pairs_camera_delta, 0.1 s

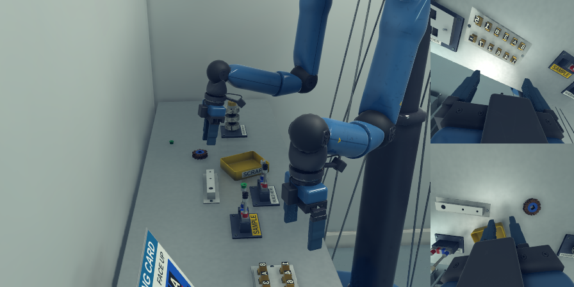R -20 -15 1533, -14 92 36, -34 -38 86, 32. L 184 182 995, 2 91 42, -33 -39 86, 94. Base. Camera 735, -2 -91 -42

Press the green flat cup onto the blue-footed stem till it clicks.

R: position x=-33 y=-8 z=+43 rotation rx=+0.1 ry=+4.9 rz=+2.5 | L: position x=+0 y=+0 z=+0 | base forward=+0 left=+0 turn_left=+0.0
